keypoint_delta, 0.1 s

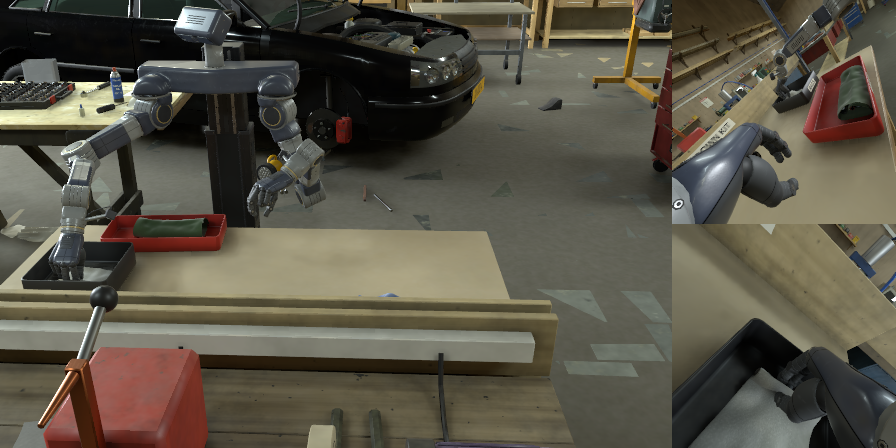R -704 896 1539, 0 100 0, -5 0 -100, 0, tips 15 40 123, 23 55 126, 5 55 126, -10 43 56, -22 42 51. L -238 817 1828, -28 94 -20, 77 34 54, 30, tips 15 -24 125, 24 -69 125, 6 -69 125, -10 -40 66, -21 -39 60. Base. Camera 1744, 0 43 90, 100 1 0

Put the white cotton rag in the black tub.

R500501500500499514499499488t500490502i500509500m501510500r500497507l501498507 L500500500503501503496498498t500500500i500500500m500500500r500500500l500500500 B500500500
